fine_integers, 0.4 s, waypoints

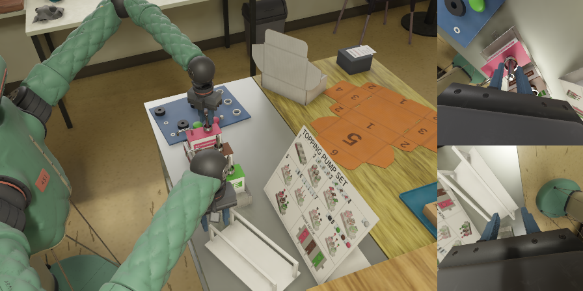R 640 -300 201, 0 0 -100, -99 -17 0, 46. L 681 178 164, 0 0 -100, 79 -61 0, 25. Camera 597 -959 1082, 8 73 -68, 99 -16 -6
64015,-30012,20136,-23991,20277,-9,4578,68069,17757,16424,28193,13844,21,2546

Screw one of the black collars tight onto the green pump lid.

63963,-29975,20106,-23983,20263,76,4578,68338,15950,21018,28184,13879,30,2546
